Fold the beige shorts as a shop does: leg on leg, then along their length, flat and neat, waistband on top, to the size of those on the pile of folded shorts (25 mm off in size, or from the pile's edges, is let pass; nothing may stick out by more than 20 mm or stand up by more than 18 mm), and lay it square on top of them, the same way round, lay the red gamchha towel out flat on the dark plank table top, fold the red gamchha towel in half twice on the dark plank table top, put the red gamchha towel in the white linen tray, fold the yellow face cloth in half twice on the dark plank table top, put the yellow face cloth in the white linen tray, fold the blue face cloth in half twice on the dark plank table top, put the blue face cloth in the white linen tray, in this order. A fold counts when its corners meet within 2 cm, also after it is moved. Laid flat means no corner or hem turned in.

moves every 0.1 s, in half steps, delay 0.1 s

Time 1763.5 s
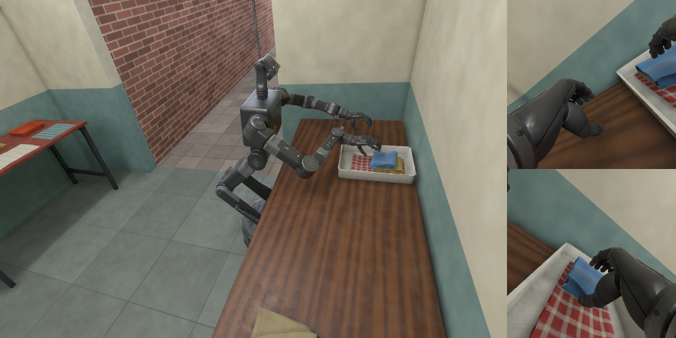C535 R637724579556582486578442475068t515505625i521588625m504588625r487588622l472590609e540707532 L642717630546587480418550527058t515490625i521416626m504416626r487416622l473414609e568699719

R485486473
R486486471
R486486471
R486488469e491490471
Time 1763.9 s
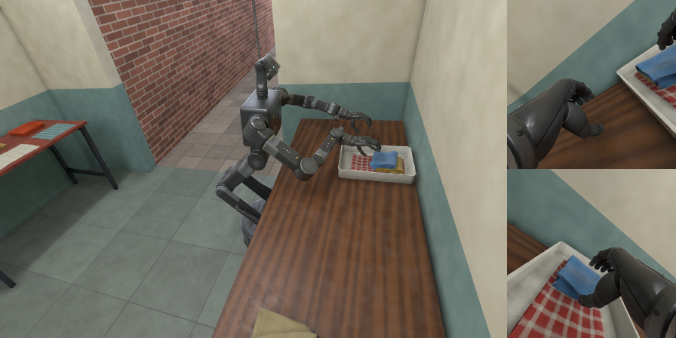C535 R635722574556582486578442475068t515505625i521588625m504588625r487588622l472590609e537707527 L642717630546587480418550527058t515490625i521416626m504416626r487416622l473414609e568699719

R486488469
R486488469
R488488470
R489490472
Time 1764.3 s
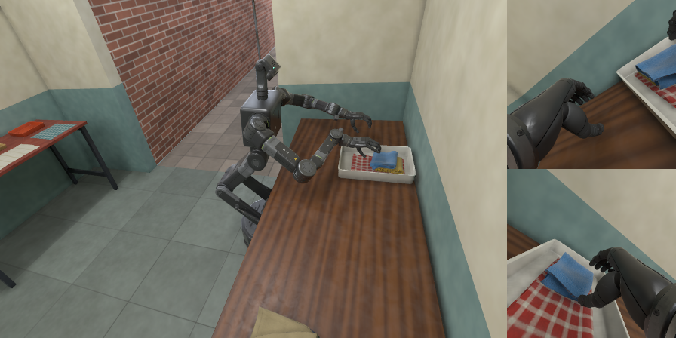C535 R633720568556582486578442475068t515505625i521588625m504588625r487588622l472590609e535705521 L642717630546587480418550527058t515490625i521416626m504416626r487416622l473414609e568699719

R491492471
R491492471
R494492468
R496494468
